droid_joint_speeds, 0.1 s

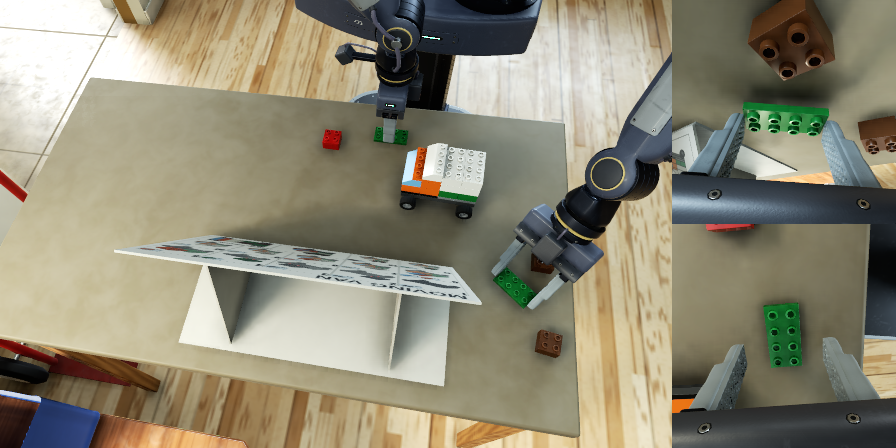R joints -19 63 21 115 -70 39 1, 316 32 47, 0 -1 -100, -99 -15 0, 62. L joints 40 54 18 95 5 8 -74, 557 309 31, 48 -29 -83, 52 86 0, 63. Torso joints 527. Base. Camera 899 169 773, -42 -20 -88, -33 94 -5

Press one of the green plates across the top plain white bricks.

[0.00, 0.00, 0.00, 0.00, 0.00, 0.00, 0.01, 0.44, 0.02, 0.05, 0.01, 0.01, -0.02, -0.06, -0.02, 0.52, 0.000, 0.000, 0.000, 0.00]
